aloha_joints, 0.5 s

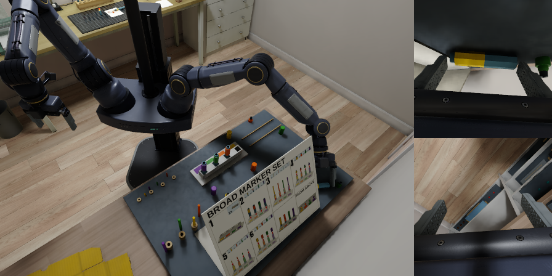R joints -29 8 -16 100 -18 78 18, 390 -199 1078, 0 0 -100, 0 100 0, 110. L joints 68 45 1 57 45 43 -89, 421 770 878, 69 15 -71, -20 98 0, 102. Torso joints 494. Base. Camera 905 366 1726, -62 -4 -78, -9 100 2
[1.190, 0.787, 0.014, 0.986, 0.792, 0.757, -1.546, 0.93, -0.507, 0.133, -0.271, 1.753, -0.312, 1.357, 0.318, 1.00, 0.494, 0.000, 0.000, 0.000]

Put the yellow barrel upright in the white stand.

[1.192, 0.798, 0.016, 0.988, 0.796, 0.745, -1.549, 0.90, -0.507, 0.132, -0.271, 1.753, -0.312, 1.357, 0.318, 1.00, 0.494, 0.000, 0.000, 0.000]
